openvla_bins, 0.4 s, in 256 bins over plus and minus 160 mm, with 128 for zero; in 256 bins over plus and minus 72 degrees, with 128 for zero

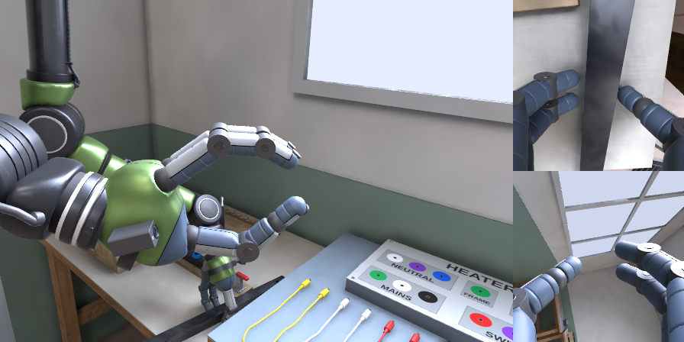R 21 10 306, 97 -23 -1, -22 -91 -35, 30, tips 0 -24 146, 12 23 147, -12 23 147. L -87 327 865, -3 94 34, 63 28 -72, 34, tips 0 26 146, 12 -25 147, -12 -25 147. Base. Camera 619, 3 -94 -34

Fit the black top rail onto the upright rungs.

128 128 128 128 128 128 61 128 128 128 128 128 128 128 128 128 128 128 128 128 128 128 17 128 119 126 128 136 127 128 136 127 128 128 128
